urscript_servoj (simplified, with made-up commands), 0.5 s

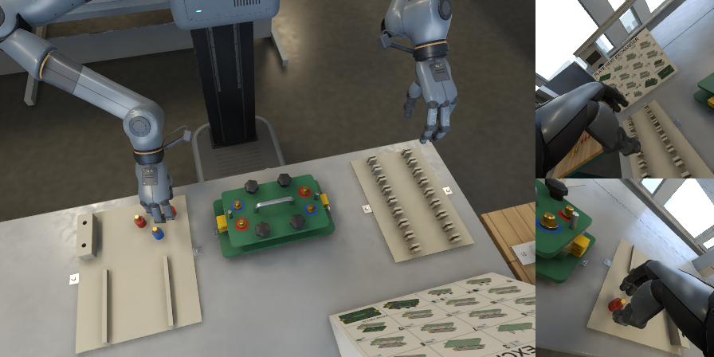R joints 42 79 -76 124 23 -59 91, 522 -249 50, -1 -1 -100, 98 -19 -1, 39, tips 17 19 124, 26 74 125, 6 74 124, -13 40 67. L joints 33 108 -46 130 49 -38 67, 558 339 239, 18 0 -98, -98 0 -18, 67, tips 16 -5 124, 27 -88 125, 6 -88 125, -13 -40 67. Torso joints 628. Base. Camera 941 -112 803, -50 14 -86, 25 97 2
right: servoj([0.7284, 1.3777, -1.3180, 2.1715, 0.3954, -1.0229, 1.5966])
right: rq_move(152)
right: set_thumb([0.017, 0.019, 0.124])
right: set_index([0.026, 0.074, 0.125])
right: set_middle([0.006, 0.074, 0.124])
right: set_ring([-0.013, 0.040, 0.067])
left: servoj([0.5763, 1.8784, -0.8021, 2.2745, 0.8597, -0.6601, 1.1681])
left: rq_move(77)
left: set_thumb([0.016, -0.005, 0.124])
left: set_index([0.027, -0.088, 0.125])
left: set_middle([0.006, -0.088, 0.125])
left: set_ring([-0.013, -0.040, 0.067])
set_torso([0.628])
set_base([0.000, 0.000, 0.0000])

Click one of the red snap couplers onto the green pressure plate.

right: servoj([0.6925, 1.3352, -1.3317, 2.1201, 0.3370, -1.0009, 1.6163])
left: set_thumb([0.017, -0.005, 0.124])
set_base([0.000, 0.000, -0.0002])
